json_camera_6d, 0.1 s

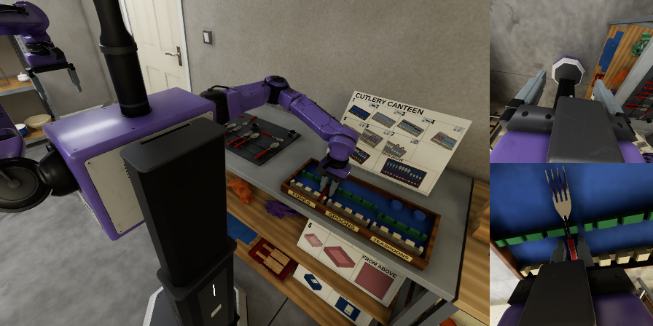R 303 99 865, -3 80 60, 75 42 -52, 25. L -627 -245 803, -3 80 60, 67 -43 60, 94. Base. Camera 1486, 3 -80 -60
{"right": {"position": [0.303, 0.099, 0.865], "rotation": [0.665, -0.435, 0.607, 0.746, 0.418, -0.519], "gripper": 0.025}, "left": {"position": [-0.627, -0.245, 0.803], "rotation": [-0.743, -0.419, 0.523, 0.669, -0.434, 0.603], "gripper": 0.094}, "base": [0.000, 0.000, 0.000]}

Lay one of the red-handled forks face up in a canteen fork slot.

{"right": {"position": [0.303, 0.098, 0.864], "rotation": [0.665, -0.435, 0.606, 0.746, 0.418, -0.518], "gripper": 0.025}, "left": {"position": [-0.627, -0.245, 0.803], "rotation": [-0.743, -0.419, 0.523, 0.669, -0.434, 0.603], "gripper": 0.094}, "base": [0.000, 0.000, 0.000]}
